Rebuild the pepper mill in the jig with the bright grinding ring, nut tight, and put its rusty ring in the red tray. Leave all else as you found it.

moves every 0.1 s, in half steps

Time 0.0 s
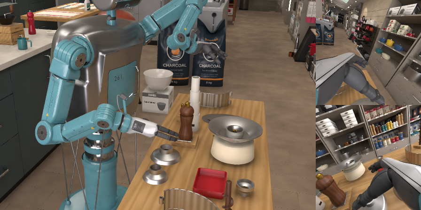C524 R511655541560548564574499432096t515488623i521606624m504606625e405666555 L574613640581550469464500407096t515512623i521394624m504394625e546552684

hold
R500496500 L500496500
R500484500e491482489 L498484501e498490504
R500470500e485464481 L498470501e497478507
R498460501e485452481 L498458501499500498500e493466507
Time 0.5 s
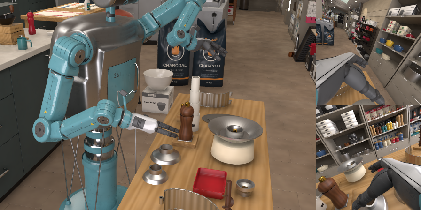C524 R511651542560548564574499432096t515488623i521606624m504606625e404662552 L574608640581550469464500407096t515512623i521394624m504394625e545550685

R498452501499500498500e488450481 L498452501e489460509
R500446500e493450481 L500446500e487458513
R500450500e496454486 L500452500e489460509
R500458500e496456490 L500458500e492462505
R500464500e494456494 L500464500e493464504
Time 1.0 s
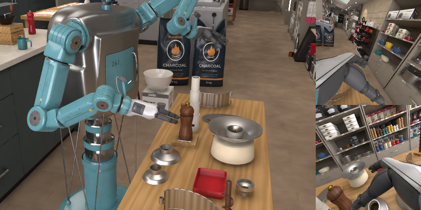C524 R511638542560548564574498432096t515488623i521606624m504606625e402650548 L574595640581550469464500407096t515512623i521394624m504394625e542539688

R500462500e496456493 L500462500e493462504
R500460500e496456493 L500460500e493462504
R500460500e496456493 L500460500e493462504
R500462500e496456493 L500462500e495464503
R500462500e497456495 L500462500e495464503
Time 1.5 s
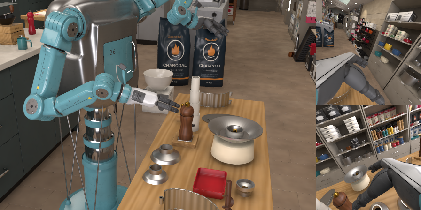C524 R511627542560548564574498432096t515488623i521606624m504606625e401638546 L574585640581550469464500407096t515512623i521394624m504394625e540529689

R500460500e496454493 L500460500e495464503
R500460500501500502500e496454493 L502460499e495464503
R500462500e495454492 L502462499e497466502
R500470500e491454494 L502470499e500470500
R501480497e490460495 L500480500501500502500e502480499
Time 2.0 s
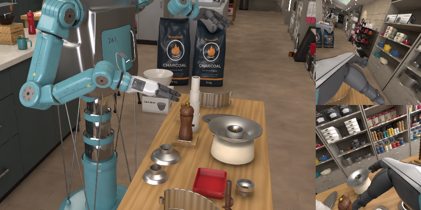C524 R511617542560548564574499432096t515488623i521606624m504606625e399625544 L574575640581550469464500407096t515512623i521394624m504394625e539519689

Re492478495 L500492500e503494501
R500500500
hold
hold
hold
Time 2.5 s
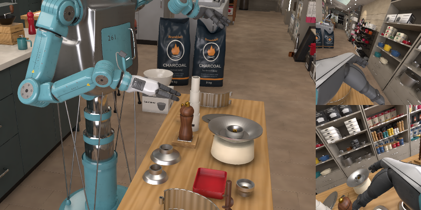C524 R511617541560548564574499432096t515488623i521606624m504606625e398623544 L574575640581550469464500407096t515512623i521394624m504394625e540519689

L500500500 B499500498
B494498488
B486495471
B478492454
B474491445
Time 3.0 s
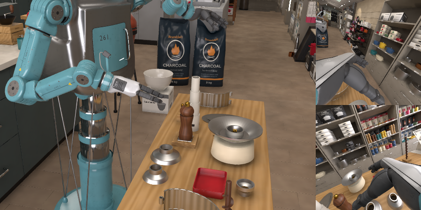C524 R493617535566548558566499425096t515488623i521606624m504606625e385623548 L567575626577550460454500411096t515512623i521394624m504394625e538519682

B473491444
B477492451
B484494465
B492497484
hold
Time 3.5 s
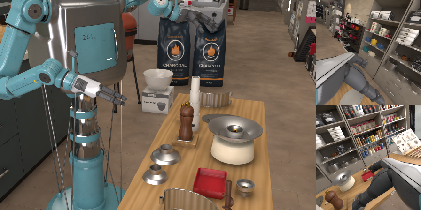C524 R470617531574548548555499417096t515488623i521606624m504606625e361623560 L554575611571550451443500418096t515512623i521394624m504394625e533519667

hold
hold
hold
hold
hold
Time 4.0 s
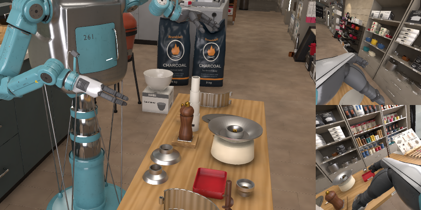C524 R471617531573548548556499417096t515488623i521606624m504606625e362623559 L555575611571550451443500418096t515512623i521394624m504394625e534519668

hold
hold
Li501500500
Lm501500500
Li502500500m502500500
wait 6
L498502496496498502500
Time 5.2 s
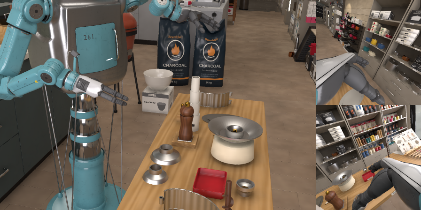C524 R471617531573548548556499417096t515488623i521606624m504606625e362623559 L555575611571550451443500418096t515512623i523394624m506394625e534519668

L497504486489496506500
L495508473480494509500
L492512465471490513500e511526483
L489516456462484519500e515538478
L485520449457478525500e515542473
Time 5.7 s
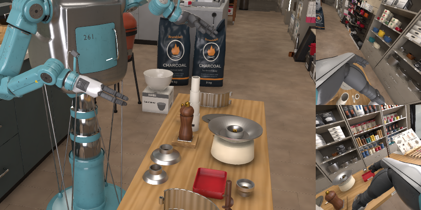C524 R471617531573548548556499417096t515488623i521606624m504606625e362623559 L553578602571545446454472416096t515512623i523394624m506394625e536524664

L482522444451472531500e515548470
L478526442446466537500e515558470
L475530443443458542500e514560471
L473534444443450548500e511568469
L472536448445442555500e509574476
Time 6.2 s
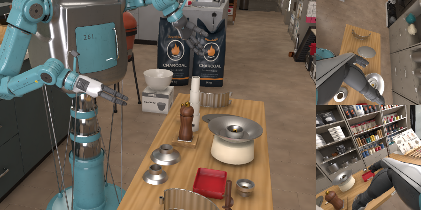C524 R471617531573548548556499417096t515488623i521606624m504606625e362622559 L547586587575546452506423436096t515512623i523394624m506394625e539539655

L471540455448436561500e508582483
L474542461455430565500e504582484
L475540468462426569500e500580489
L477540475469424570500e497582494
L480538481477424570500e493578499
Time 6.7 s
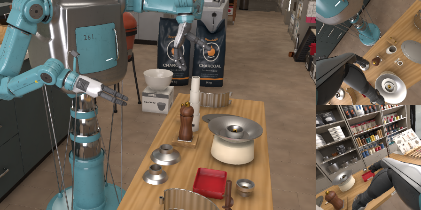C524 R471617531573548548556499417096t515488623i521606624m504606625e362623559 L539598579560577479578438497096t515512623i523394624m506394625e540561651

L484536488484428568500e490574502
L489534492491432564500e489568506
L493532496496440560500e489562509
L496526496500448552500e487552507
L499520499501456545500e489542506
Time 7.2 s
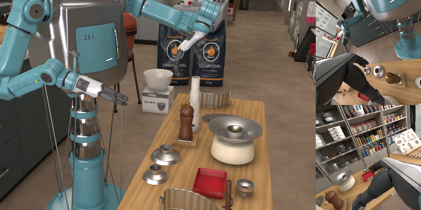C524 R471617531573548548556499417096t515488623i521606624m504606625e362623559 L535607578516599498586487550096t515512623i523394624m506394625e537578652

L500516500502466535500e490532507
L500512503502478524500e494522506
L501506501502488513500
hold
L500500500
